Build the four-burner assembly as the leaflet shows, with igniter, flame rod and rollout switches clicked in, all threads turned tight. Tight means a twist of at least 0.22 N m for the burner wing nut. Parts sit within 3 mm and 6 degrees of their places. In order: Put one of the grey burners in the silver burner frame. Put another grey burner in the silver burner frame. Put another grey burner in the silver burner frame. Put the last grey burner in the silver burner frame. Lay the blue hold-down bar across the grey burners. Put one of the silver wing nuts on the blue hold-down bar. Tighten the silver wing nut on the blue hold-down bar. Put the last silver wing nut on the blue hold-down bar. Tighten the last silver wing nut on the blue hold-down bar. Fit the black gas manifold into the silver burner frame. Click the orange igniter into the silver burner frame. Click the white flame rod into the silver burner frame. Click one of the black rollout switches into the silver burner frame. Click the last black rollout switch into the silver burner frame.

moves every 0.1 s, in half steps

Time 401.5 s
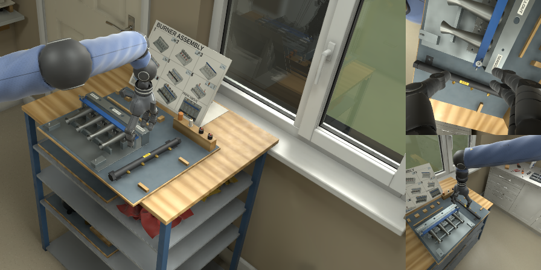C538 R478778598497600503542499591088t500439677i515549678m485549678e438652500

R505494488503466501500t500510500i500488500m500488500
R506494490503466501500t500509500i500488500m500488500
R508496489502466499500t500511500i500489500m500490500
R507496487502466499500t500512500i500495500m500495500
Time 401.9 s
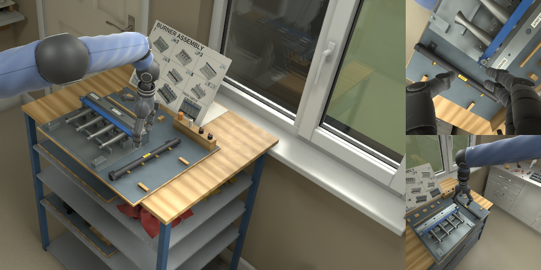C538 R480778596496600503514497599059t500452677i515534678m485533678e437649500

R507496487504466500500t500512500i500496500m500496500
R508494489504466500500t500513500m500498500
R508494489504466498500t500504499i500495499m500495499
R508494489502468499500t500515495i500487496m500487496
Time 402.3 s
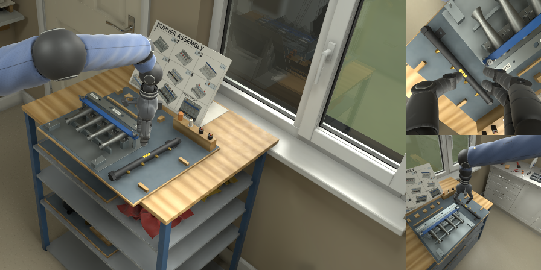C538 R481778594495600505492495600042t500465677i515530678m485530678e435646500

R505496488503468501500t500505499i500497500m500498500
R507496487504466500500t500513497i500493498m500493498
R507496487504466498500t500496502i500507502m500507502
R508494489504466498500
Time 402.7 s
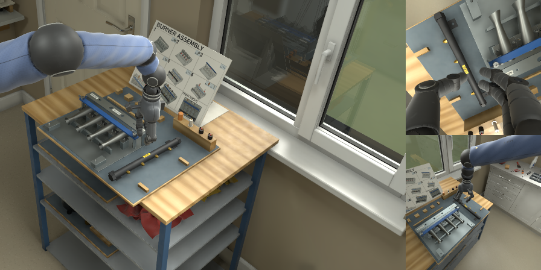C538 R483778592494600505467493594024t500476674i515522676m485522676e434644500

R506494490504466498500m500507502
R506496490504466498500
R507498487504466500500
R507500487504466500500
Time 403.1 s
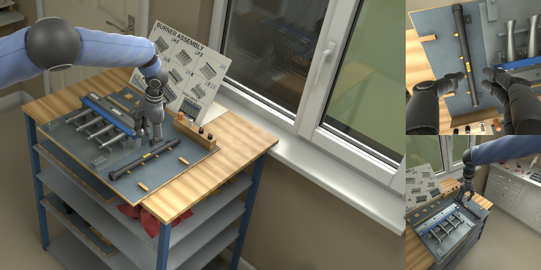C538 R485777590493600506442491581037t500469676i515529678m485529678e432641501

R506502490504468498500
R504510491504474498500
R501522493502486499500
R500522496500494500500
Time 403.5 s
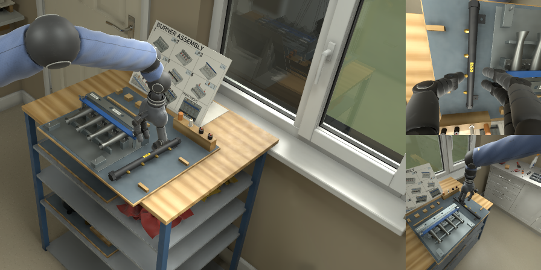C538 R487780588492599507428489569037t500469676i515529678m485529678e432640502

R499510498
hold
hold
R497496499
